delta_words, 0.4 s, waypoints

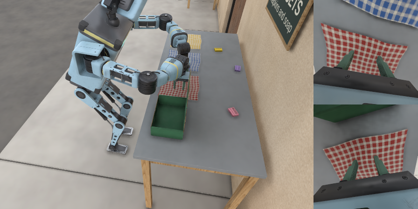R 148 918 1068, 0 100 1, -98 -1 18, 48. L 177 925 1228, 0 100 0, 99 0 -16, 68. Base. Camera 973, 0 71 70, 100 0 0

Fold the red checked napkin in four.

R right 1 down 34 close 3 L down 34 tipaway 0 close 24 B500500500
